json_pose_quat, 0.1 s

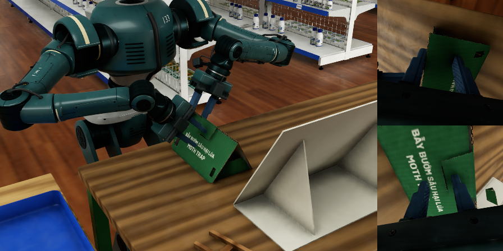R 435 -79 86, 11 69 -71, 12 70 70, 35. L 355 -12 97, -9 -49 -87, 16 85 -50, 41. Base. Camera 1284 -762 665, -71 55 -45, 62 78 -2
{"right": {"position": [0.435, -0.079, 0.086], "rotation": [0.031, 0.075, 0.922, 0.379], "gripper": 0.035}, "left": {"position": [0.355, -0.012, 0.097], "rotation": [0.024, -0.090, -0.962, 0.257], "gripper": 0.041}, "base": [0.000, 0.000, 0.000]}

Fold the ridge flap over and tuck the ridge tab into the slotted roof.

{"right": {"position": [0.437, -0.076, 0.083], "rotation": [0.031, 0.076, 0.922, 0.378]}, "left": {"position": [0.355, -0.013, 0.093], "rotation": [0.026, -0.091, -0.961, 0.259], "gripper": 0.040}, "base": [0.000, 0.000, 0.001]}
